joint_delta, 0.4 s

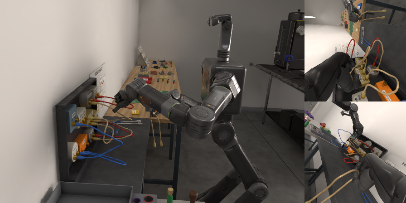R joints -11 20 -9 134 -128 50 146, 351 -74 950, 43 42 -80, 49 63 60, 0, tips 16 40 104, 20 49 107, 7 45 63, -10 43 56, -22 42 51. L joints 60 62 -51 105 100 -52 -84, 519 219 1084, 71 -13 -69, 17 98 0, 13, tips 18 -27 106, 17 -67 107, 6 -43 75, -10 -41 66, -22 -39 59. Torso joints 348. Base. Camera 317 1442 1513, 2 -96 -29, -100 -4 4

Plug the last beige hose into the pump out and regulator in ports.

R534521499537500519498500t503505499i501494496m500500501r500500500l500500500 L499500500500500501500499t500501500i500500500m500500499r500500500l500500500 B500500500
